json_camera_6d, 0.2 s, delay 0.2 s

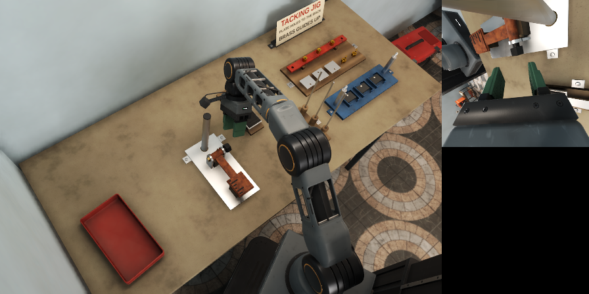R 40 -56 1142, -7 88 47, -50 -43 75, 46. Base. Camera 1088, 8 -47 -88
{"arm": {"position": [0.040, -0.056, 1.142], "rotation": [-0.862, 0.184, -0.471, -0.502, -0.433, 0.749], "gripper": 0.046}, "base": [0.000, 0.000, 0.000]}

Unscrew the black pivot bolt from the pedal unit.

{"arm": {"position": [0.030, -0.036, 1.158], "rotation": [-0.829, 0.204, -0.521, -0.557, -0.391, 0.733], "gripper": 0.046}, "base": [0.000, 0.000, 0.000]}
